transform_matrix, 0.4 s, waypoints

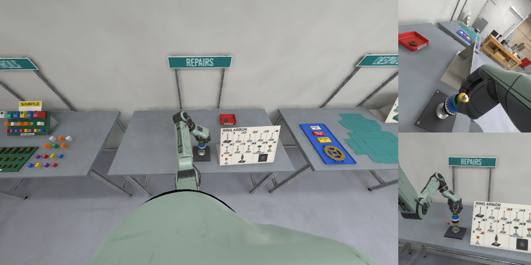R 617 -213 192, 1 0 -100, -37 -93 0, 20, tips 20 35 148, 31 73 150, 8 75 150, -13 52 67. Base. Head -18 51. Camera 103 -24 954, 60 -20 -78, -31 -95 0
matrix: 0.931 -0.365 0.005 0.617 -0.365 -0.931 -0.002 -0.213 0.006 0.000 -1.000 0.192; gripper: 0.020; thumb: 0.020 0.035 0.148; index: 0.031 0.073 0.150; middle: 0.008 0.075 0.150; ring: -0.013 0.052 0.067
base: 0.000 0.000 0.000
head: -0.317 0.890

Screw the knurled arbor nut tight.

matrix: 0.905 -0.426 0.000 0.616 -0.426 -0.905 -0.003 -0.212 0.001 0.003 -1.000 0.193; gripper: 0.023; thumb: 0.020 0.034 0.148; index: 0.031 0.075 0.150; middle: 0.008 0.076 0.150
base: -0.001 0.000 0.001
